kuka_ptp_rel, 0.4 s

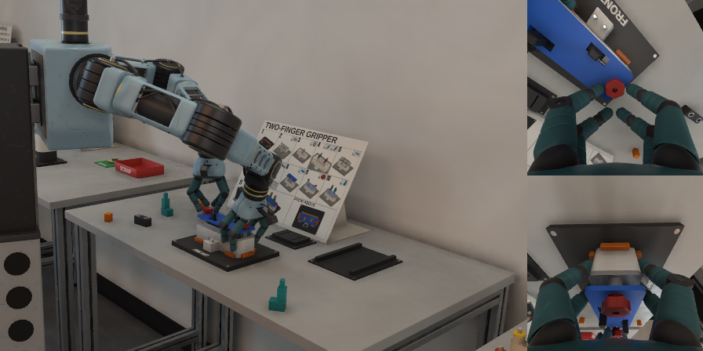R joints 70 59 -98 104 -88 59 23, 407 -190 869, -10 33 -94, -95 -30 0, 52, tips 18 -33 131, 19 35 131, -19 35 131, -19 -33 131. L joints 84 8 -105 96 -98 75 -120, 376 -46 918, 0 0 -100, -87 50 0, 28, tips 18 22 131, 19 -22 131, -19 -11 127, -19 9 127. Torso joints 768. Base. Camera -195 -1597 1422, 41 88 -25, 91 -42 4

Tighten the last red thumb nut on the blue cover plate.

R: GRIP(36.5)
L: PTP_REL {A1 -2.30, A2 0.23, A3 1.81, A4 2.55, A5 -2.67, A6 2.44, A7 51.72}
L: GRIP(34.1)
L: SET_thumb({thumb_x 0.0, thumb_y -1.3, thumb_z 0.0})
L: SET_index({index_x 0.0, index_y 0.5, index_z -0.1})
L: SET_middle({middle_x 0.0, middle_y -6.5, middle_z 1.3})
L: SET_ring({ring_x 0.0, ring_y 5.7, ring_z 1.1})
